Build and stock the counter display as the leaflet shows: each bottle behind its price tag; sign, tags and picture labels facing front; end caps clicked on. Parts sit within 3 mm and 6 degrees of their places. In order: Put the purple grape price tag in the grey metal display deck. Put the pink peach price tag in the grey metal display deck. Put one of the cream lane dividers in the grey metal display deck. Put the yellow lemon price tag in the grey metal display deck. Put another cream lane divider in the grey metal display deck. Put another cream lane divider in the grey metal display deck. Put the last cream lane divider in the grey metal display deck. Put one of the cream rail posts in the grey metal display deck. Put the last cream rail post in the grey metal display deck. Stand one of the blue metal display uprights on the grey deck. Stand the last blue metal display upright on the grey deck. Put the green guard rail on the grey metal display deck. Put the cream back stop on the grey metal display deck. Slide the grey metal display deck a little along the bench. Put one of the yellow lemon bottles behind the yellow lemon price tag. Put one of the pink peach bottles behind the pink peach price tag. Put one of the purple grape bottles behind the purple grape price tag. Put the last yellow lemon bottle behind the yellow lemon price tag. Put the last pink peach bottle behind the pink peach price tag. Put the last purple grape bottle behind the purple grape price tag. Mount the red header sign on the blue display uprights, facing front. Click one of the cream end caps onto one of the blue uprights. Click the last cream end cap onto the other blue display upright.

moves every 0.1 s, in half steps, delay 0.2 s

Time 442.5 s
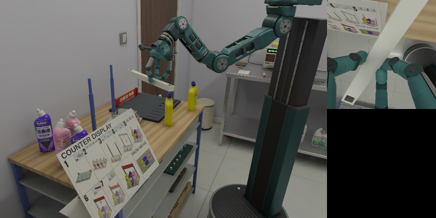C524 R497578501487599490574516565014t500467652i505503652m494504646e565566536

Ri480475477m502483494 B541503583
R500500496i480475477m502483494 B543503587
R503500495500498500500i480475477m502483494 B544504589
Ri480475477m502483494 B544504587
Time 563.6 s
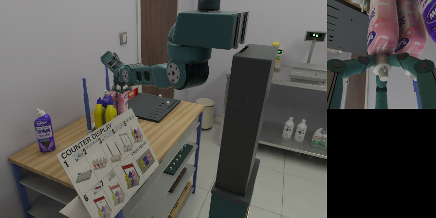C524 R443620587489576564409467524024t500480652i517510652m482510652e473573501

hold
R501494502497500499500
R500494504495500499500
R499494503496500498500
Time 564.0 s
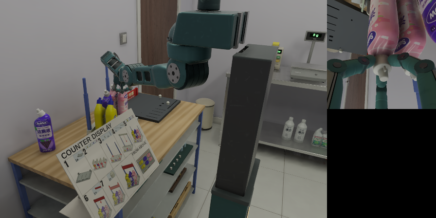C524 R443620587489576564409467524023t500480651i517510652m482510652e473573501

R502494499e493436511
R501496497499500498500e497458502
R501492497e500478500
hold
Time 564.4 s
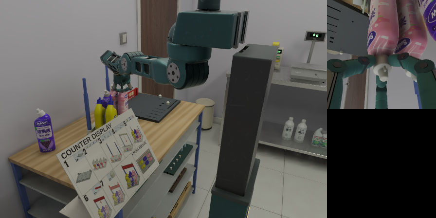C524 R443620588490578562408469525023t500480651i517510652m482510651e472561503

hold
hold
hold
hold
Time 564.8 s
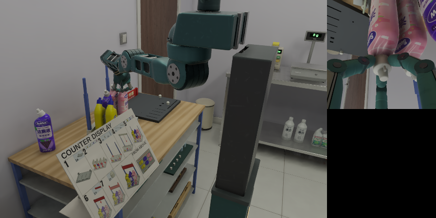C524 R443620587490578562408469525023t500480651i517510652m482510651e472559503

hold
hold
hold
hold
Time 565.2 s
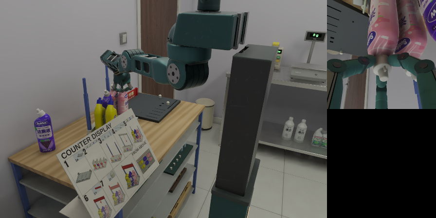C524 R443619587490578562408469525023t500480651i517510652m482510651e472559503

Re504532495
R504494495
R506500494
R504500495
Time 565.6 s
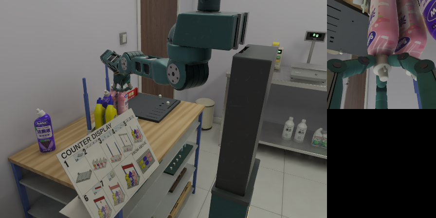C524 R443619587490578562408469525023t500480651i517510652m482510651e472561503

R501498497
R501498497t500522488i472484481m527483482
Rt500508496i490494495m510494495
Rt500499500i501500500m500500501
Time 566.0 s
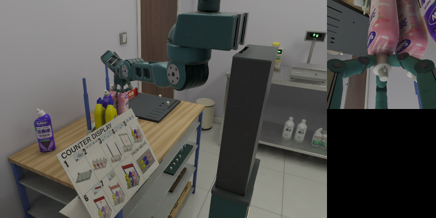C524 R444620587490578562408469525023t500480651i517510652m482510651e472568502

Rt500499500m499500500
Rt500499500i501501500m499501500
Rt500498499i501501499m499501499
Rt500494500i505503500m496502500
Rt500493500i506503500m494503500
Rm494503500
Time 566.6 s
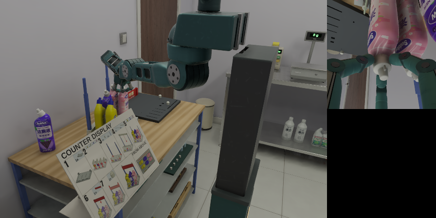C524 R444620587490578562408469525030t500478652i520512652m479512652e472569502

Rt500497501m497502500
hold
Rm501500500
hold
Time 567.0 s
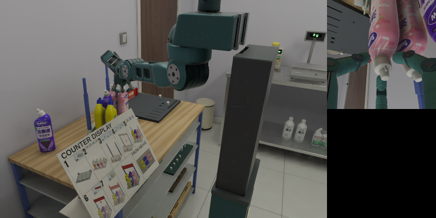C524 R444620587490578562408469525043t500470653i526515652m473515652e472569502

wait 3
R501486490
R504470479t500499500i501501500m499501500
R505462469
R505462469
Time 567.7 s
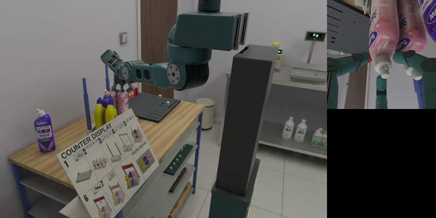C524 R444618585490578562408469525043t500470653i526515652m474515652e473570502

R505476481
R501490495
hold
hold
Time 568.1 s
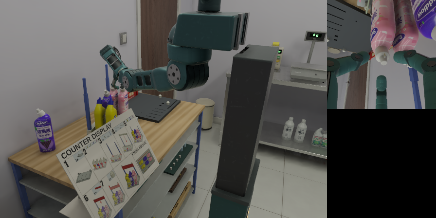C524 R445612580490578562408469525045t500469653i527515652m473516652e473579499

hold
hold
R502496499e502494499
R500482500e502480499
R500466500e500466500
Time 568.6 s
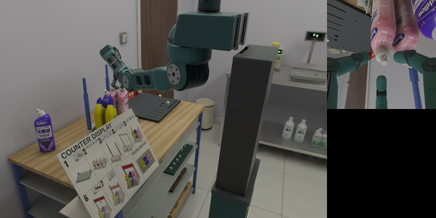C524 R445612581490578562408469525045t500469653i527515652m473516652e473579499

R500454500e500458500
R500450500e500456500
R500456500e500460500
R500470500e502466499
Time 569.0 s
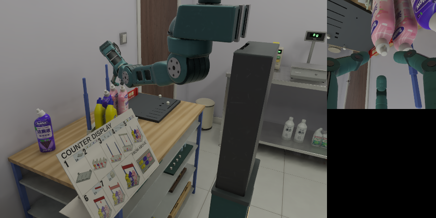C524 R445606581490578562408469525045t500469653i527515652m473516652e473573499

R500488500e503480498
hold
hold
hold
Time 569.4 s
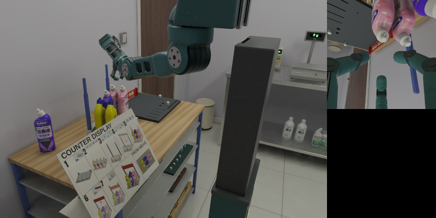C524 R445599581490578562408469525045t500469653i527515652m473516652e473566499

hold
R495498499501504506500
R488500500504508511500
R479500501507516519500
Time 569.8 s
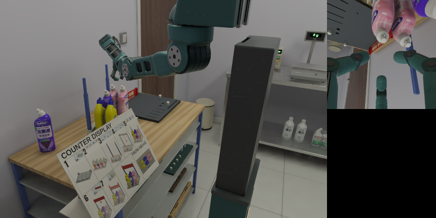C524 R445599581490578562408469525045t500469653i527515652m473516652e473566499

R475500501509520523500
R469498500509522527500
R469500500510524529500
R468498498510524532500
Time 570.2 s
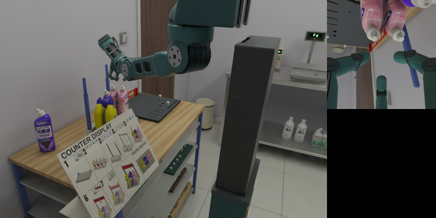C524 R440599581487573567417455533045t500469653i527515652m473516652e473567498

R470498497509524530500
R470498497509526530500
R470498497508526528500
R468498498506524529500
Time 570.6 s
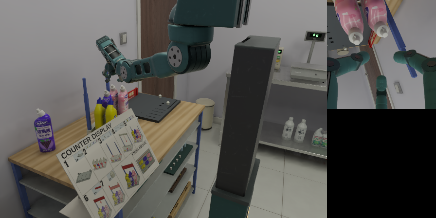C524 R435599581485566574433439541045t500469653i527515652m473516652e472568496

R468496498504524530500
R469496495504526530500
R469494495502526531500
R466494495501526529500
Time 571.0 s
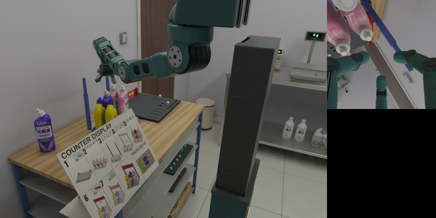C524 R428598581486559579455425548045t500469653i527515652m473516652e470568495

R465494493500526531500
R466494490497526530500
R466494490495524531500
R465492488493524530500
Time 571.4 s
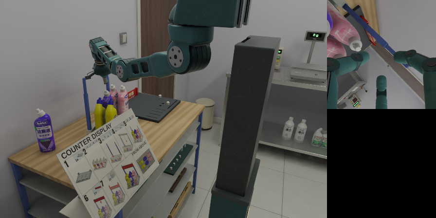C524 R421597579490555583486417554045t500469653i527515652m473516652e468567494

R464492487491524531500
R460490484488522531500
R461494482488522531500
R461492482485522530500
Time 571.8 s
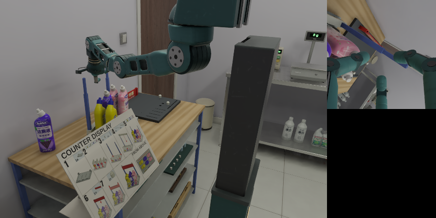C524 R414596577493558581514420558045t500469653i527515652m473516652e465563494

R460494480484522528500
R459492478483520529500
R460496473483520529500
R458498469483520529500
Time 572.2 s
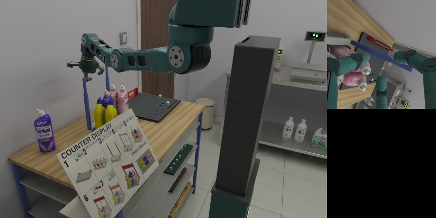C524 R405595573493564576539431561045t500469653i527515652m473516652e463556494

R456498466483520529500
R455498464480520529500
R457500463479520527500
R455500460478520525500
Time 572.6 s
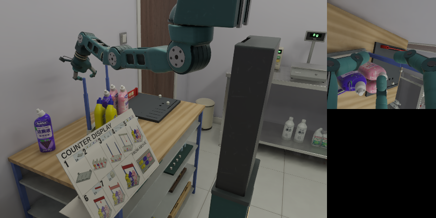C524 R396594566489571569561450561045t500469653i527515652m473516652e461554493

R455504457478520525500
R456504454475520524500
R458508450475520524500
R460508445476520522500
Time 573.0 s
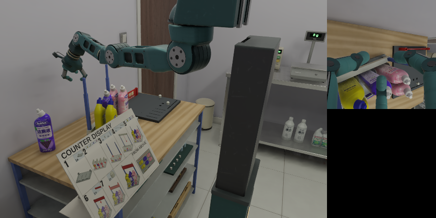C524 R387595557485579559577472557045t500469653i527515652m473516652e459551491

R464514440476522522500
R467514438476524522500
R471518433476524522500
R475518431477524521500
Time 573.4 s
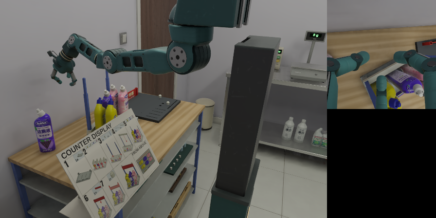C524 R380597547481585549587492549045t500469653i527515652m473516652e457556487

R475520428479524520500
R475522428480526521500
R474524427480526521500
R474528427480528521500
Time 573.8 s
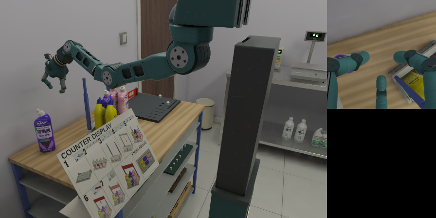C524 R374601533475589538594512533045t500469653i527515652m473516652e457569480

R473528425480528521500
R474532429482526520500
R473534439484522519500
R477536458488516514500
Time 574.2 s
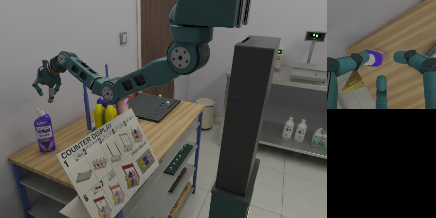C524 R367607516467589530594532508045t500469653i527515652m473516652e458581471

R480532479494510509500
R489520493498506504500
hold
hold
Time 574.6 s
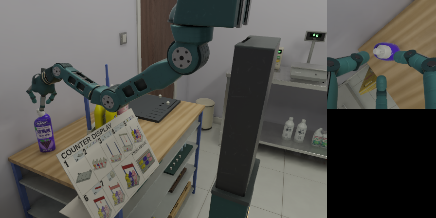C524 R362614508462588528591540496045t500469653i527515652m473516652e458586465

hold
R494514506500496500500
R488528512500492500500
R484536517500490500500
R482538516502492499500
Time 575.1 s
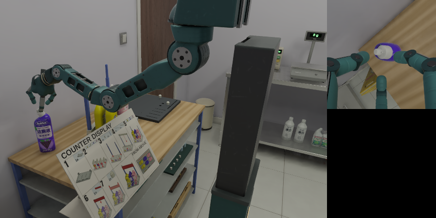C524 R362615508462588528591541496045t500469653i527515652m473516652e458586465

R484534512
R488524507
R495512503
R498504501
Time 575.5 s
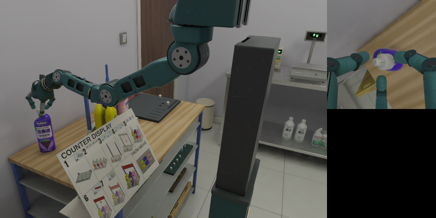C524 R358622511461588526592540501045t500469653i527515652m473516652e456581467

hold
Rt500503500i498499500m502499500
Rt500506500i496498500m504498500
hold
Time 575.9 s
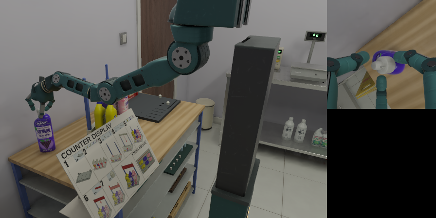C524 R358624512461588526592540501045t500469653i527515652m473516652e455580468

Rt500506500i496498500m504498500
Rt500506500i496498500m504498500
Rt500506500i496498500m504498500
Rt500501500i496498500m504498500
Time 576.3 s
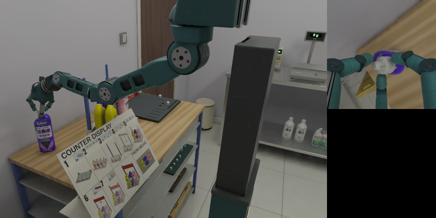C524 R357624512461588526592540501034t500476653i523513652m477513652e455580468

Ri496498500m499500500
Ri496497500
Rt500514494i487492493m515492493
Rt500524489i476486485m527484485
Rt500525487i474485482m529483482
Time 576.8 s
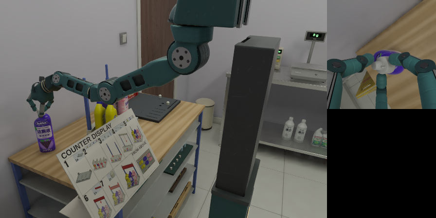C524 R357624512461588526592540501030t500477653i519511653m478513653e455580468

Rt500523488
hold
hold
hold
hold
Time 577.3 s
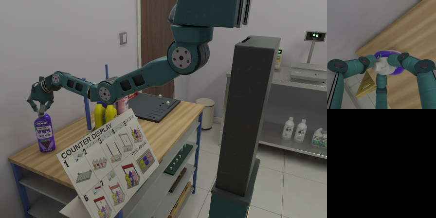C524 R358624512462589526592540501025t500481652i517510652m480512652e455580468

hold
R500496500
R500486500
R500474500
R498462501t500524487i471484480m531481479
R500458500t500526485i468483476m535480475
R503464498t500528483i465481472m537478471
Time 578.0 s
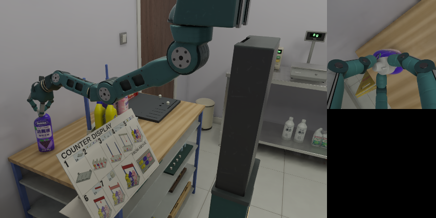C524 R358623512462589526592539501024t500482652i517510652m480512652e455580468

Ri465481472
Ri465481472
Ri465481472
Ri465482472
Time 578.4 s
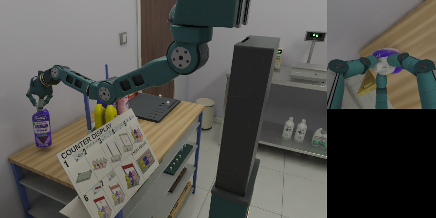C524 R358617512461588526592540501023t500483651i517510652m480512652e455580468

Ri465482472
Ri465482472m538478471
Ri465482472
Ri465482472
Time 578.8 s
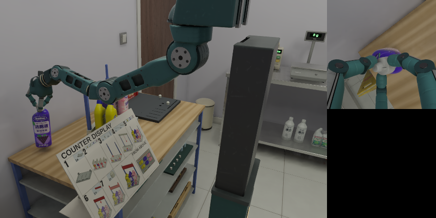C524 R357617512461589526592540501023t500483651i517510652m480512652e455580468

Ri464482472
R503492498i464482472
R509480492499494498500t499527484i464482472
R516462483499486494500i464483472
R527438472498476489500i464483472
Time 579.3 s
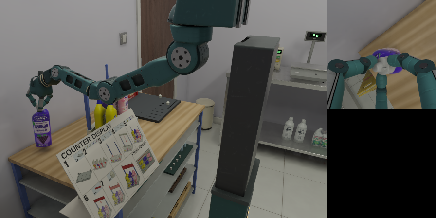C524 R357617512461588526592540501023t500483651i517510652m480512652e455580468

R537420464498470489500i464483472
R544406457499464491500t499526484i464483472
R547400453500462496500t499526484i464483472
R548396452499460498500t499526484i464483472m538479470
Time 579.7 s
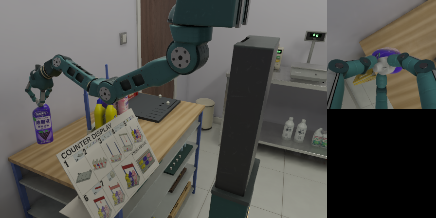C524 R362607507463591519593534514023t500483651i517510652m480512652e456580469

R548396452499460498500t499526484i464483472
R547396450500458500500t499526484i464484471m538479470
R549396449500458500500t499526484i463484471m538479470
R549396449499460498500t499526484i463484471m538479470
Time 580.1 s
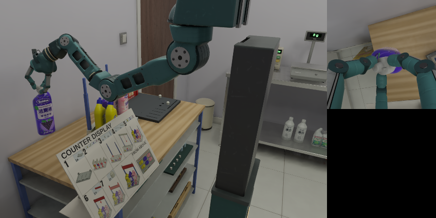C524 R371587497461592509586533539023t500483651i517510652m480512652e456578472

R547396450499460498500t499526485i463484472m539479470
R547400453499460498500t499526485i463484472m539479470
R545404454500462500500t499526485i463484472m539479470
R537418461500468500500t499525485i463484472m539479470
